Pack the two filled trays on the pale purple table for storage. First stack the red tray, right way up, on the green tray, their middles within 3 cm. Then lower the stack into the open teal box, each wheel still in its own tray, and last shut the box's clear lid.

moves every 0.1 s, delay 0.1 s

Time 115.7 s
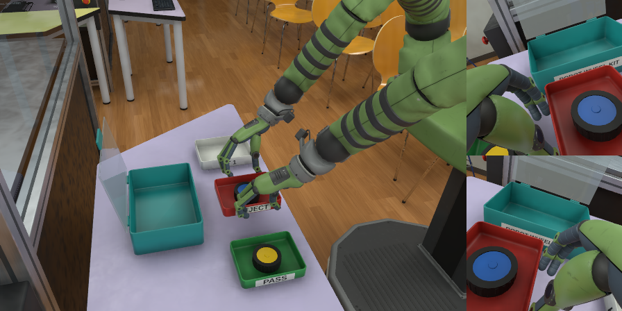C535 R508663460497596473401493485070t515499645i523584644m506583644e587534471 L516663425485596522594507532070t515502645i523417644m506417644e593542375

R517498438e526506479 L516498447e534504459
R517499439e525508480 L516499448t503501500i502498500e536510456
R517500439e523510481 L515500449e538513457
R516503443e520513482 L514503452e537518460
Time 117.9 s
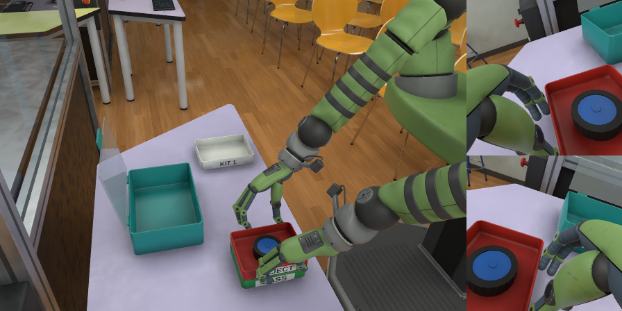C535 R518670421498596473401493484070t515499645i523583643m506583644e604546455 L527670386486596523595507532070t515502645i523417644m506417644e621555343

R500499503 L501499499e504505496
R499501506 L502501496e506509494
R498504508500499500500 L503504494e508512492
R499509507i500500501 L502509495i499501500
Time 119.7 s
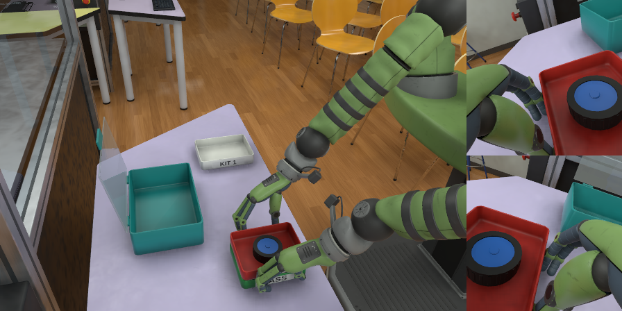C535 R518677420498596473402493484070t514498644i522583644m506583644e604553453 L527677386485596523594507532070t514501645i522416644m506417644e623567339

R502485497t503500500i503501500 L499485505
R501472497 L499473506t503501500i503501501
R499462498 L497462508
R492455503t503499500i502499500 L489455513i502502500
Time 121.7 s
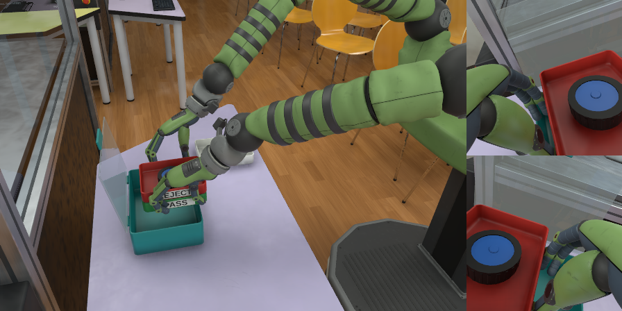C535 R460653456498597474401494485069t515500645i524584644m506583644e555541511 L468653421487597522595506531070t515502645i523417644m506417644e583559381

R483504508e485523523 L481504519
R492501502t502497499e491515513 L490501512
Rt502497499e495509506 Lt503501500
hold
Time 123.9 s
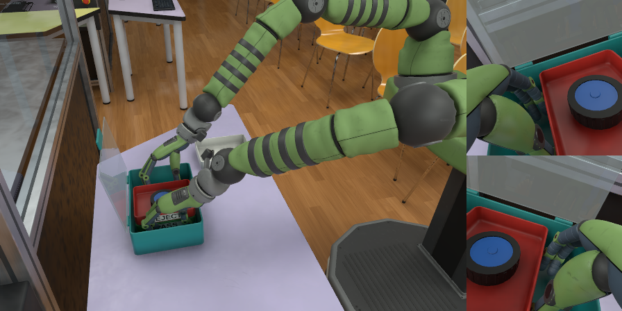C535 R454676460498596473401494486069t515499645i523583644m506583644e547563513 L462676425486596523595506530070t515501645i523417644m506417644e575579392

hold
Rt502497499
hold
R503499496 Lt502501500i501501500
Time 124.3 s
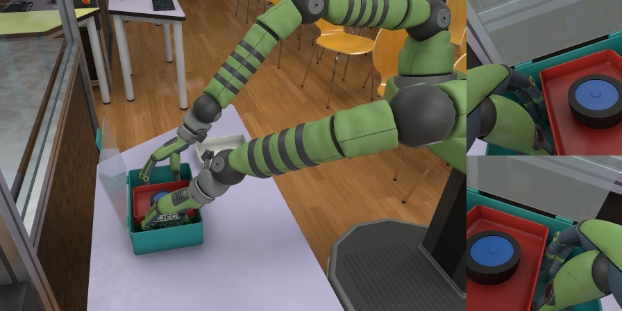C535 R454676460497596473401494486070t515499645i523583644m506583644e547563513 L462676425486596523595506530070t515501645i523416643m506417644e575579392

R503499498 L501499504
R502498501 L502498501
R501495503i501499501 L502495498
R501489504t501498499 L503489497i501501501
R501476504i499500500 L502476497
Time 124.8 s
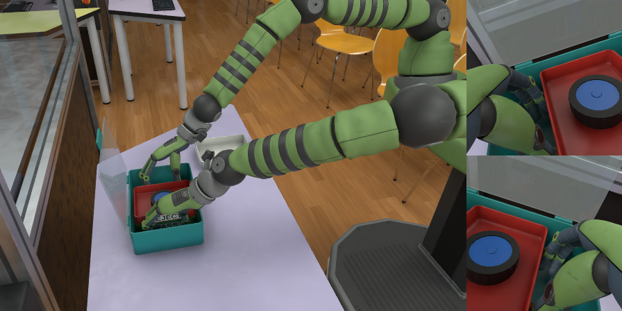C535 R454676461498596473401494486070t516498645i525583644m506583644e546563514 L462676425486596523595506530070t516502645i524417643m506417644e575579392

R502463503t499499499 L502462498t499500500i499500500e505480491
R501451503t498500500 L502452498e506475490
R501445503 L503446497t498500500e507471490
R501439505501500503500 L506444494e510466489
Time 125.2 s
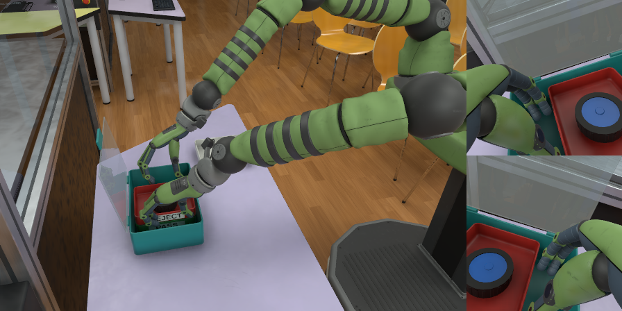C535 R454665462498596472401493485069t516499645i524583644m506583644e548555518 L462665424486596523595507530070t516502645i523417644m506417644e577572388

R501438504501500506500 L511447491499500499500e513467486
R500447498502500509500 L519457486498501498500
R498458494502500512500 L525469484498501498500
R493465488503501514500 L532476481498501498500
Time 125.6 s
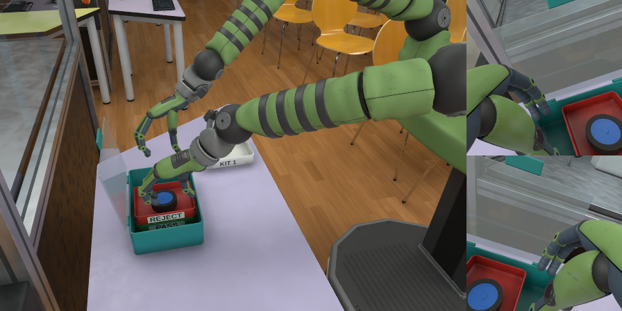C535 R453643463491596473402487485070t515498645i524583644m506583644e553539518 L466646421487597522595506529070t515502645i523417644m506417644e582559383

R488462481503501516500e533496430 L540477476498502498500
R482460474503501518500 L547476472497502497500
R478459469503501519500 L550477470497502497500
R475461466504501519500 L550478471497502497500
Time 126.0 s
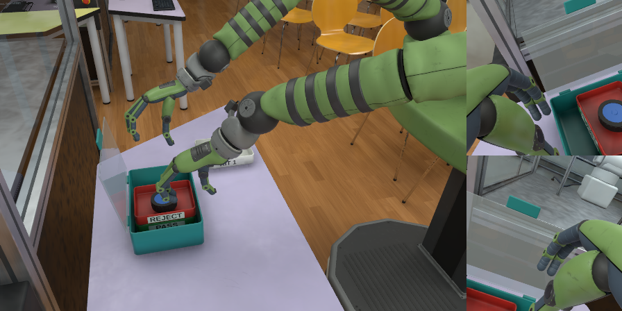C535 R448630457474594477406470485070t515498645i524583644m506583644e565535495 L479638412489597520596505527070t515502645i523417644m506417644e592546374

R473465465504501519500 L550480471498502497500
R474473465503501519500 L549483473498502497500e538473480
R477481468503501519500 L545488475498501497500e534478483
R482489472503501518500 L537492479497501497500e527484488
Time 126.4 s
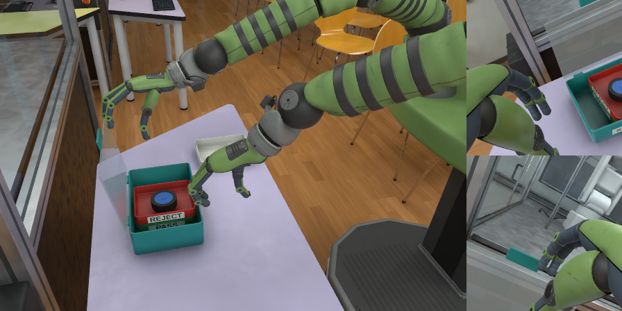C535 R437617445453586481415450485070t515498645i524583644m506583644e572547477 L497630401493598517597503525070t515502645i523417644m506417644e606532366

R487496480503501516500 L527496485497501497500
R493501487502501512500 L517498492
R497502495 L509499497499501498500
R499501499500500503500
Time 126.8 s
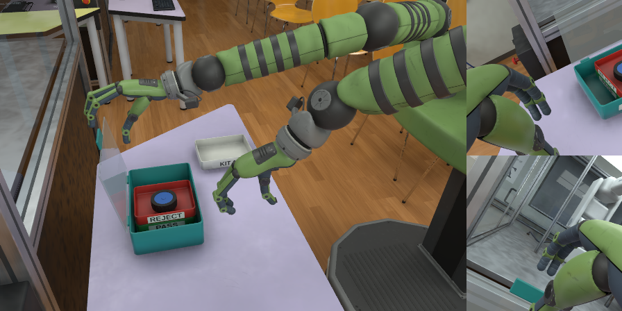C535 R430614436437576485426435483070t515498645i524583644m506583644e576567466 L508629394496599514597501524070t515502645i523417644m506417644e615527363

hold
hold
hold
R501499502
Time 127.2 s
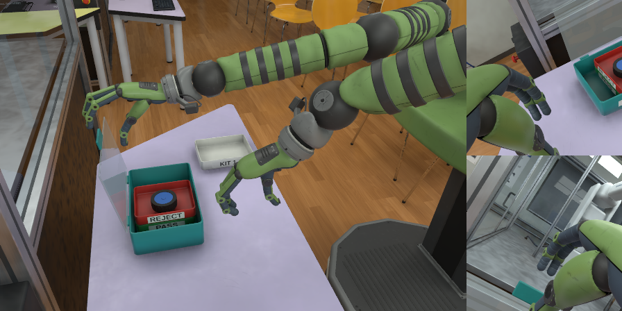C535 R430614436435574485428433483070t515498645i524583644m506583644e576570465 L509629394497599513597500523070t515502645i523417644m506417644e615527363

hold
R501499503
R502499503
L501499502
R501499502
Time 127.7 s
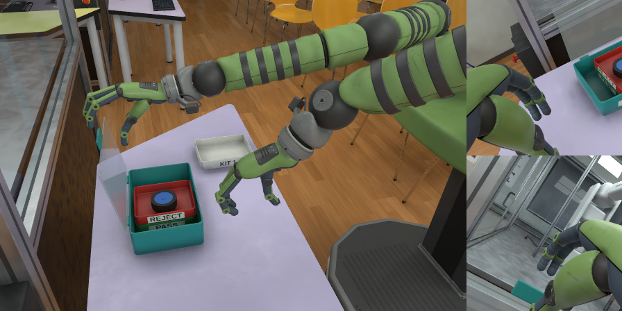C535 R430614436435574485428433483070t515498645i524583644m506583644e576570465 L509629394497599513597500523070t515502645i523417644m506417644e615527363

hold
hold
R494501500
R487505498
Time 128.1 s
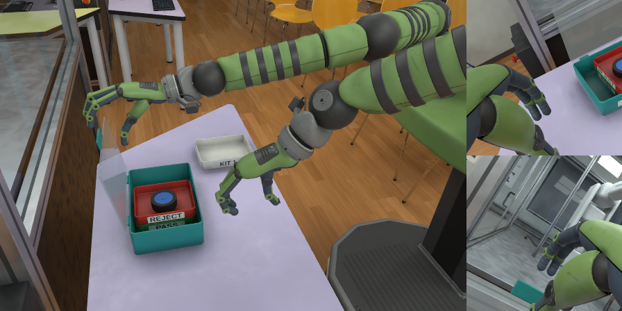C535 R430614436435574485428433483070t515498645i524583644m506583644e576570465 L509629394497599513597500523070t515502645i523417644m506417644e615527363

R485514498
R490522499
R503525502
R517522504
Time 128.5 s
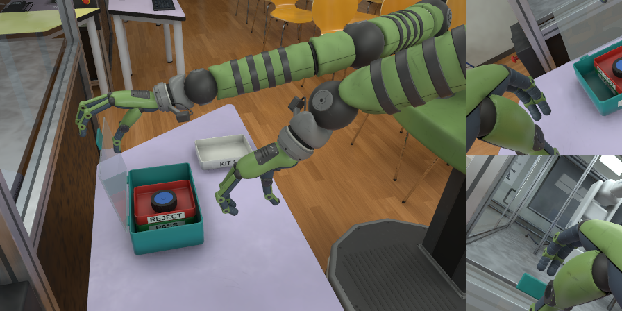C535 R425620435435575485427433483070t515498645i524583644m506583644e571576469 L509629394497599513597500523070t515502645i523417644m506417644e615527363

R535513509e535510469
R549503512500500500500e547496463
R558498515501500496500e549473467
R561499516502501490500i499500500e542452478
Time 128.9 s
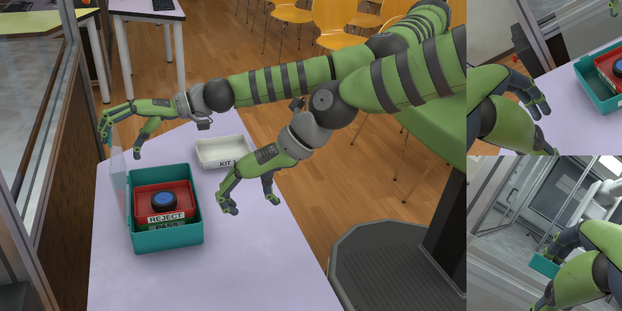C535 R438624438435574485428433483070t515498645i524583644m506583644e582579460 L509629394497599514597500523070t515502645i523417644m506417644e615526363

R558505515503501485500 L500498502
R554512513504500483500
R548519511505500482500
R543523510505500481500
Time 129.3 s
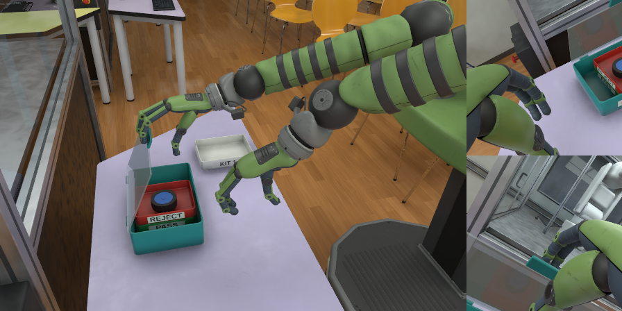C535 R459628443448585488418447481070t515498645i523583644m506583644e596562454 L509629394497599513597500523070t515502645i523417644m506417644e615527363

R537527509504500481500
R532529509504500482500
R528532507504499482500
R525534506504499482500
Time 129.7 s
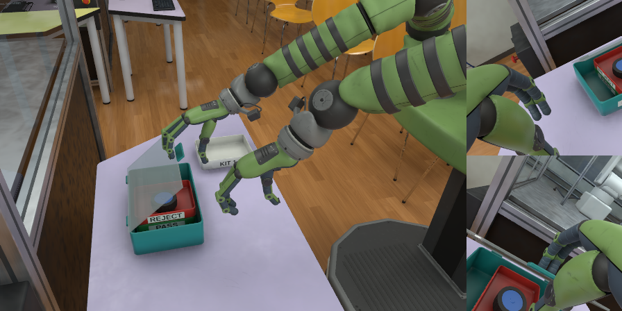C535 R473639446468595493408467479070t515498645i523583644m506583644e595544460 L509629394497599513597500523070t515502645i523417644m506417644e615527363

R520534505504500483500
R516534505504500484500
R510530503503500486500
R506525503502500489500
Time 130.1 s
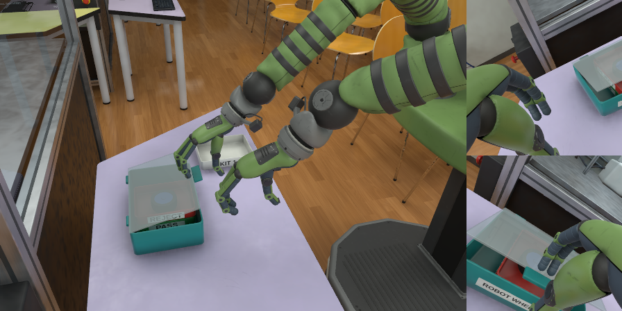C535 R481652448489599498403488478070t515498645i523583644m506583644e583537473 L509629394497599513597500523070t515502645i523417644m506417644e615527363

R503520501501500492500
R503517501
R502514501
R502513502500500499500i501500500
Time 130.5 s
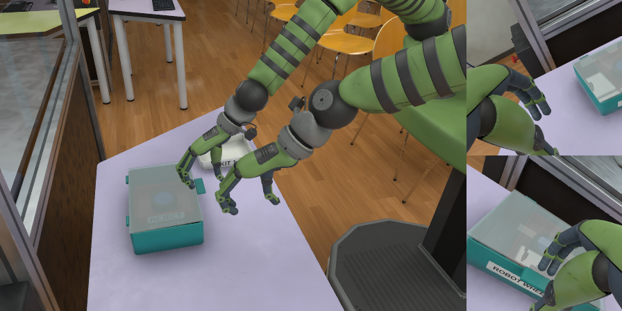C535 R482659448497600499403497478070t515498645i522583644m506583644e573538483 L509629394497599513597500523070t515502645i523417644m506417644e615527363

R502511502
R502512502
Rm500501501
hold
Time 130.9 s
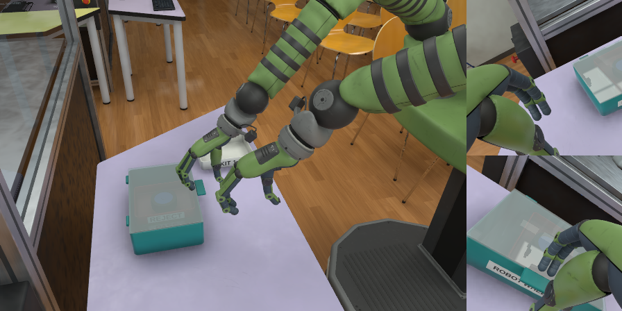C535 R482660448496600499403496478068t515498645i523581643m506581642e573539481 L509629394497599513597500523070t515502645i523417644m506417644e615527363

R504511502i501503502m500503502
Ri502503502
Ri502504502m500504502
R504510502t500498500i502507502m500507502 Lt500503499i500497500m500497500
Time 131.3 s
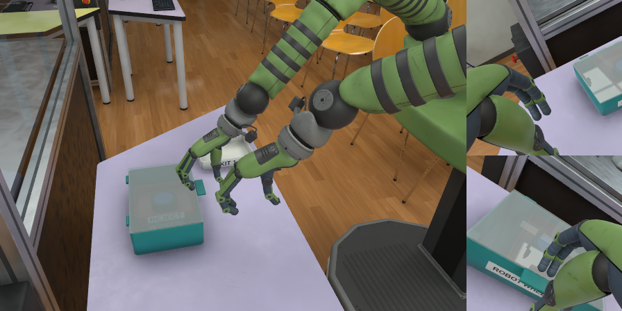C535 R482660448495600498403495478068t515498645i523581643m506581643e574540480 L509629394497599513597500523070t515502645i523417644m506417644e615527363

R504505502t500492499i502514502m500514502 Lt500508498i500491500m500491500
R504498502t500488500i502522501m500521502 Lt500512501i500486500m500486500
R504485503t500486499i501529499m500524500 Lt500518498i500484500m500484500
R505471505t501490500i500526497m500528498 Lt500515497i500484500m500484500
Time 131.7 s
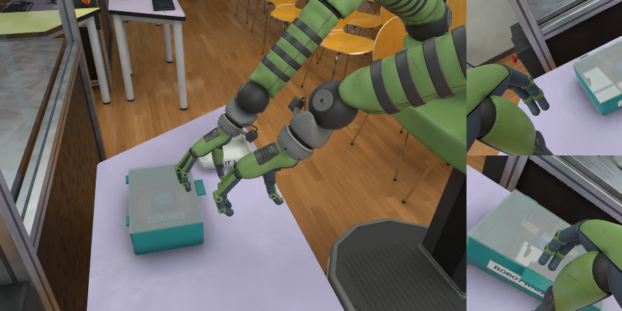C535 R483659448496600499403496478094t515489645i525599645m506597645e574539481 L509629394497599513597500523091t515511646i523405644m506405644e615527363

R512459510t500485496i499510499m500515498 Lt500514496i500487500m500487500
R519457518i499499500m500501499
R527459525t500492497i499494501m500494501
R532463529m500495501
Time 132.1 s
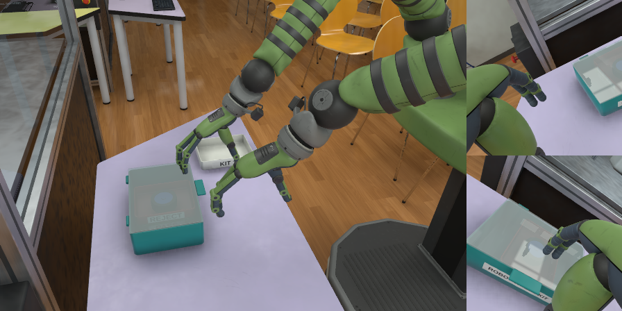C535 R487646452498600499403497478118t515473641i524613643m506614643e576527488 L509629394497599514597500523118t515527641i523390644m506390644e615527363

R534470531
R533477529m500499500
R526486524
R518492517
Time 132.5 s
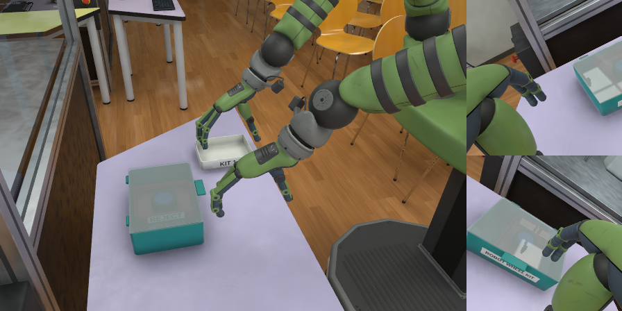C535 R499635463498600499403497478118t515472641i523611644m506611644e587514491 L509629394497599514597500523118t515528641i523390644m506390644e615527363

R509497510
hold
hold
hold
